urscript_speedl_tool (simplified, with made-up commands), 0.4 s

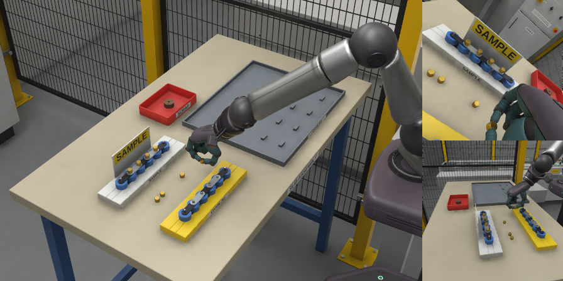R -22 1062 1216, 0 100 0, -84 0 55, 2, tips 18 34 106, 19 58 109, 7 44 65, -10 41 58, -21 40 53. Camera 1125, 0 63 78, 100 0 0

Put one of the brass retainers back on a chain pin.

speedl(in_tool([0.003, -0.087, 0.002, 0.00, 0.00, 0.00]), a=5)
rq_move(253)
set_thumb([0.000, 0.000, 0.000])
set_index([0.000, 0.000, 0.000])
set_middle([0.000, 0.001, -0.003])
set_ring([-0.002, 0.004, -0.001])
set_little([-0.001, 0.002, -0.003])
